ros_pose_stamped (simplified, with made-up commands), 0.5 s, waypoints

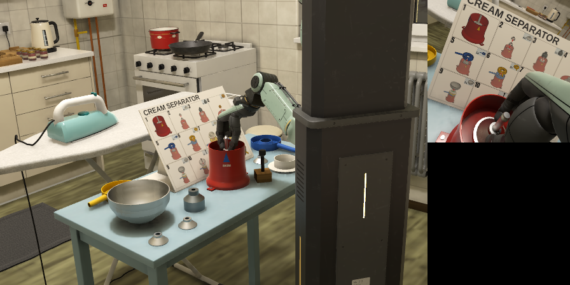R 483 159 130, -9 18 -98, 90 43 0, 13, tips 20 34 149, 21 78 150, 9 53 79, -13 50 70. Base. Camera -1189 544 723, 93 -19 -32, -22 -98 -5
pose: {position: {x: 0.4827, y: 0.1591, z: 0.1300}, orientation: {x: -0.532, y: -0.841, z: -0.053, w: 0.085}}
gripper: {position: 0.0126}
thumb: {thumb_x: 0.0198, thumb_y: 0.0340, thumb_z: 0.1487}
index: {index_x: 0.0205, index_y: 0.0780, index_z: 0.1499}
middle: {middle_x: 0.0086, middle_y: 0.0534, middle_z: 0.0789}
ring: {ring_x: -0.0135, ring_y: 0.0503, ring_z: 0.0702}
base: {forward: 0.0000, left: 0.0000, turn_left: 0.000}

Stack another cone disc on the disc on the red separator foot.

pose: {position: {x: 0.4856, y: 0.1556, z: 0.1894}, orientation: {x: -0.536, y: -0.838, z: -0.054, w: 0.084}}
gripper: {position: 0.0217}
thumb: {thumb_x: 0.0197, thumb_y: 0.0273, thumb_z: 0.1488}
index: {index_x: 0.0201, index_y: 0.0850, index_z: 0.1500}
middle: {middle_x: 0.0077, middle_y: 0.0513, middle_z: 0.0864}
ring: {ring_x: -0.0134, ring_y: 0.0481, ring_z: 0.0788}
base: {forward: 0.0001, left: 0.0000, turn_left: 0.000}
